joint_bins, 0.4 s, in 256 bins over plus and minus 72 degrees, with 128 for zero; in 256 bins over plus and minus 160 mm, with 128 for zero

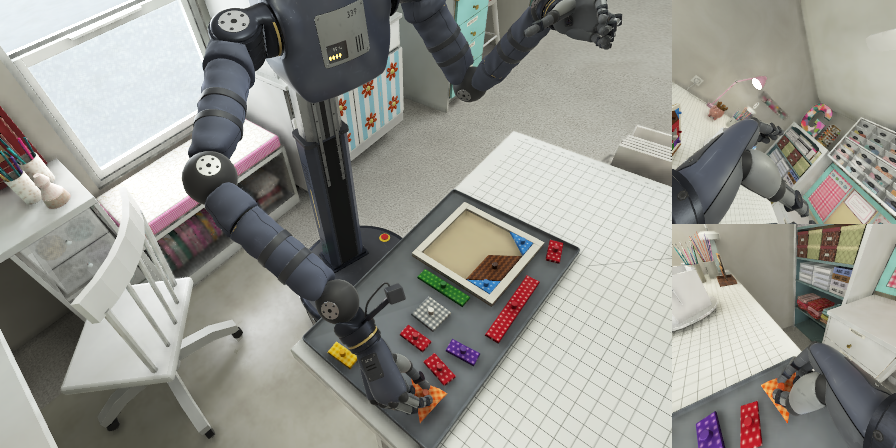R joints 70 38 -99 58 51 -17 96, 748 -262 43, 31 53 -79, 86 -52 0, 1, tips 15 34 124, 16 57 125, 7 44 71, -10 40 63, -21 39 57. L joints 17 21 18 127 74 -54 53, 511 222 432, 31 -95 5, -91 -31 -29, 96, tips 15 12 123, 21 -106 124, 4 -106 125, -13 -107 122, -28 -104 102. Torso joints 847. Camera 957 -444 794, -63 26 -74, 51 85 -14

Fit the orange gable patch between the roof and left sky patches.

121 128 145 161 86 85 171 0 128 128 128 128 128 128 128 128 127 128 128 127 128 128 128 128 128 128 128 128 128 128 255 128 128 128 128 128 128 128 128 128 128 128 128 128 128 128 127
